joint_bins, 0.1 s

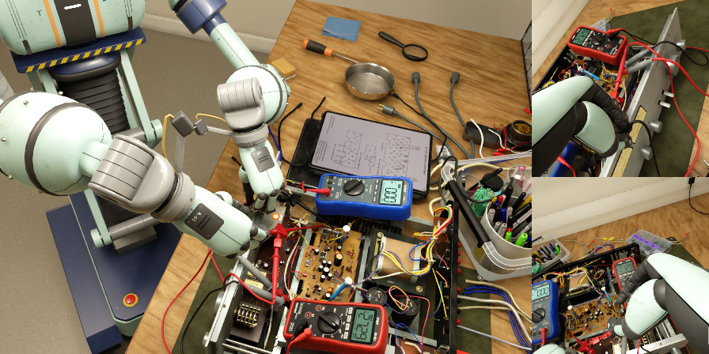R joints 97 0 -83 31 -67 62 -152, 714 93 313, -32 59 -74, 94 28 -19, 12, tips 15 28 124, 15 65 125, 6 43 74, -10 40 66. L joints 47 24 -31 106 28 -108 41, 580 174 152, -13 -2 -99, -99 -9 13, 2, tips 16 -36 124, 23 -51 125, 7 -56 125, -10 -42 57. Torso joints 371. Camera 1066 -112 879, -55 35 -75, 49 87 5

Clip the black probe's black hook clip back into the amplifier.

128 128 128 128 128 128 128 29 128 128 128 128 128 128 128 128 128 128 128 128 130 127 128 125 130 126 127 0 128 128 128 128 128 128 128 128 128 128 128 128 128
